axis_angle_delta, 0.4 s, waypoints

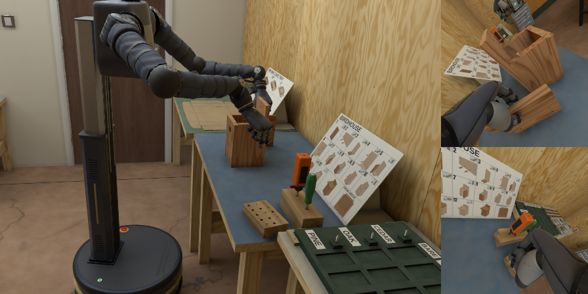R 571 -277 213, 2 2 -100, 86 -51 1, 0, tips 21 44 80, 18 46 124, 6 43 75, -10 40 66, -22 38 59. L 590 222 149, -1 0 -100, -29 96 0, 12, tips 15 -33 124, 24 -60 126, 6 -61 125, -10 -40 63, -21 -39 57. Base. Camera 468 -1525 723, -3 92 -39, 100 5 6

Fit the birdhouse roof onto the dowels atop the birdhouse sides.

right position: 0.0 -0.1 0.0; thumb: 0.0 0.1 0.0; index: 0.0 0.2 0.1; middle: 0.0 0.0 0.0; ring: 0.0 0.0 0.1; little: 0.0 0.0 0.0
left position: 0.0 0.0 6.9; rotation: -0.10 -0.98 -0.17 0.1; gripper: 0.0; thumb: 0.2 -2.4 -1.0; index: -0.2 1.3 -0.5; middle: -0.1 1.1 -0.5; ring: 0.0 0.0 -0.5; little: 0.0 -0.1 -0.3
base: 0.0 0.0 0.0
